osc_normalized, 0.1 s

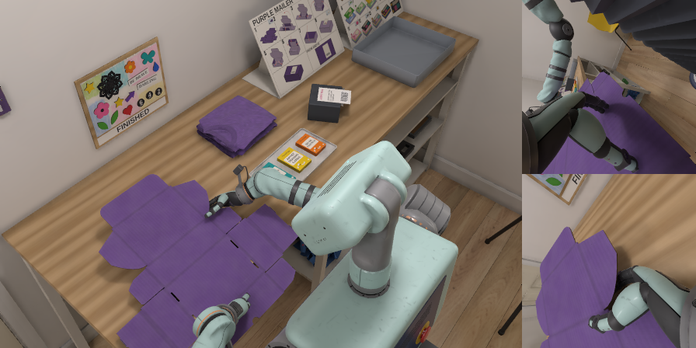R 586 -119 853, 10 99 -10, 71 -14 -69, 51, tips 13 7 104, 18 71 105, 3 72 105. L 335 36 795, 38 -4 -92, 2 100 -4, 81, tips 14 11 103, 18 -89 104, 3 -89 105. Base. Camera -118 451 1974, 45 -52 -73, -76 -65 0

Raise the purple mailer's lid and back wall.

[0.000, 0.001, 0.005, -0.004, -0.018, -0.001, -0.29, 0.000, 0.000, 0.000, 0.000, 0.000, 0.000, 0.000, 0.000, 0.000, 0.045, -0.027, 0.061, -0.012, -0.117, 0.000, -1.00, 0.000, 0.000, 0.000, 0.000, 0.000, 0.000, 0.000, 0.000, 0.000, 0.000, 0.000, 0.000]
